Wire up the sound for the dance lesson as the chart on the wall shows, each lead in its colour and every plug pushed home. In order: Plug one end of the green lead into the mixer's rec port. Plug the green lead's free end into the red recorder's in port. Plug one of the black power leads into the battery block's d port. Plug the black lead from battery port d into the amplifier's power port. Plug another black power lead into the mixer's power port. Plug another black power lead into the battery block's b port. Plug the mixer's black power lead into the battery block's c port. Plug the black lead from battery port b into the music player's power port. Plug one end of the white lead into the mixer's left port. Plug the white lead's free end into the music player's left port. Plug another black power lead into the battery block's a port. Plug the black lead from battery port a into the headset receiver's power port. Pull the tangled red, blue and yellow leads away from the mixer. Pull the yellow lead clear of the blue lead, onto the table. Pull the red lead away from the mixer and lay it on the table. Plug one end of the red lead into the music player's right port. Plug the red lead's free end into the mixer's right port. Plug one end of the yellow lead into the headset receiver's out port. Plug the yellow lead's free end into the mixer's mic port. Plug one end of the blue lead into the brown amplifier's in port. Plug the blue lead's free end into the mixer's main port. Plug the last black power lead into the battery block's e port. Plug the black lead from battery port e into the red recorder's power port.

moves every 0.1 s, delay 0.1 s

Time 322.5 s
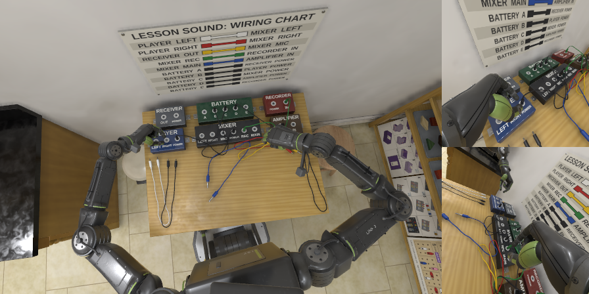C578 R550726300486599507411485543006t515532624i515562625m507544574r490540566l478539559e636694242 L436741309555583489480500402002t516466623i516441625m507457573r490460565l479461559e396701216

R550489476497499494500 L484465462502519507500t500495499i501506499m500500498r500500498l500500499
R544490479497499494500 L486468464502517506500t499504501i499496501m500500501r500500501l500500501
R537491483497500495500e505473470 L488473468502515505500
R530493487498500496500 L489479475502513504500t500504501i499495501r500500501
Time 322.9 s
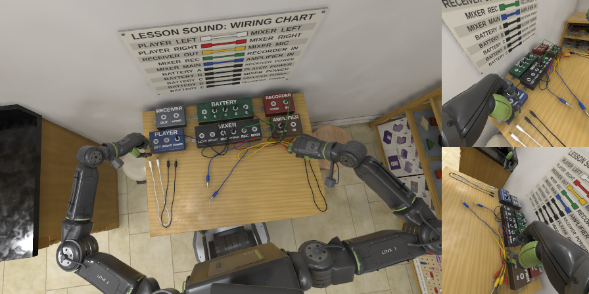C578 R571721290495600502409495542006t515532624i515562625m507544574r490540566l478539559e644674223 L430726293542588479455500411000t515464623i516443624m507457573r490460565l478461559e390694208

R523495490499499497500 L492485482501510503500
R512498494499499498500 L496492490500505501500
R504499497499500499500 L499497496
hold
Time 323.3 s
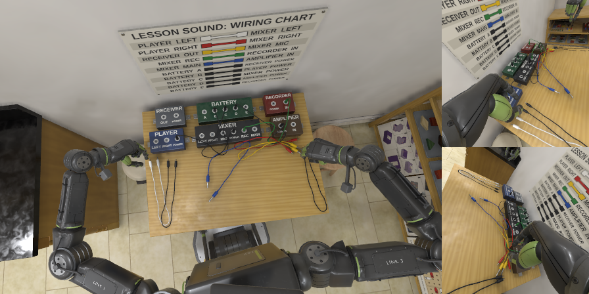C578 R581719285499600501409499542006t515532624i515562625m507544574r490540566l478539559e644668215 L426719285534591476443500418005t515468624i515439625m507456574r490460566l478461560e388692205

hold
hold
hold
L499499498
hold
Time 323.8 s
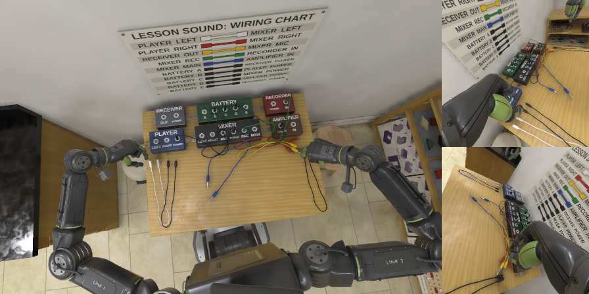C578 R582719285500600500409500542006t515532624i515562625m507544574r490540566l478539559e644668215 L426719285535591476443500418005t515468624i515439625m507456574r490460566l478461560e388692205

L499499499
hold
hold
R488501499502499499500
R475503498504497499500
